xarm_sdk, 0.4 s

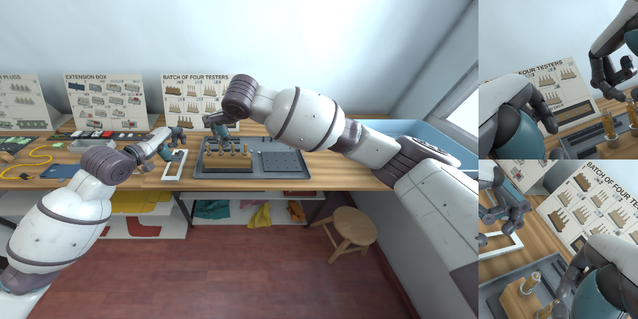R 723 74 148, 1 1 -100, 87 49 1, 0, tips 24 42 133, 27 70 136, 9 55 78. L 703 218 134, 45 -40 -80, -85 7 -51, 10, tips 24 -36 133, 26 -80 135, 9 -54 92. Base. Head 0 45. Camera 231 0 545, 71 0 -71, 0 -100 0
right.set_servo_cartesian([722.8, 73.6, 148.4, 179.3, -0.1, 119.3])
right.set_gripper_position(2)
right.move_thumb(24.2, 41.8, 133.4)
right.move_index(27.1, 69.7, 135.8)
right.move_middle(8.8, 55.5, 78.5)
left.set_servo_cartesian([702.7, 218.4, 134.2, -147.3, -17.8, -105.8])
left.set_gripper_position(75)
left.move_thumb(23.8, -36.3, 133.2)
left.move_index(26.5, -80.0, 135.2)
left.move_middle(8.7, -54.2, 92.4)
base.move(0.0, 0.0, 0.0)
head.move(0.0, 45.0)

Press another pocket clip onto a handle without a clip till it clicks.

right.set_servo_cartesian([723.1, 73.6, 142.7, 179.3, -0.1, 119.3])
right.set_gripper_position(0)
right.move_thumb(25.4, 50.7, 129.4)
right.move_index(28.4, 61.7, 131.7)
right.move_middle(8.8, 55.5, 78.4)
left.set_servo_cartesian([702.9, 218.3, 134.0, -147.3, -17.8, -105.8])
left.move_thumb(23.9, -35.8, 133.2)
left.move_middle(8.0, -54.0, 92.0)
base.move(0.1, 0.1, 0.0)
